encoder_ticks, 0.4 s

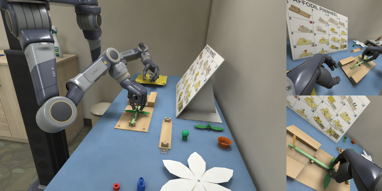R joints 37 35 -96 117 1 -96 67, 391 -49 820, 0 0 -100, 100 -4 0, 7, tips 15 31 124, 15 62 125, 7 44 67, -10 40 61, -22 40 55. L joints 89 24 -59 92 82 -95 -12, 391 252 855, -21 -76 -62, -97 26 0, 26, tips 15 -26 125, 24 -68 125, 6 -67 125, -10 -41 66, -21 -39 60. Torso joints 540. Base. Camera 524 -747 1182, -14 91 -39, 99 17 3
2472,2448,960,3380,2062,951,2813,7,15,31,124,15,62,125,7,44,67,-10,40,61,-22,40,55,3057,2325,1377,3090,2983,965,1908,26,15,-26,125,24,-68,125,6,-67,125,-10,-41,66,-21,-39,60,540,0,0,2048

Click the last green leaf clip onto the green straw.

2449,2457,995,3393,2078,925,2804,6,15,32,124,15,63,125,7,43,74,-10,40,65,-21,39,60,3057,2325,1377,3090,2983,965,1907,25,15,-26,125,24,-68,125,6,-67,125,-10,-41,66,-21,-39,60,540,0,0,2048
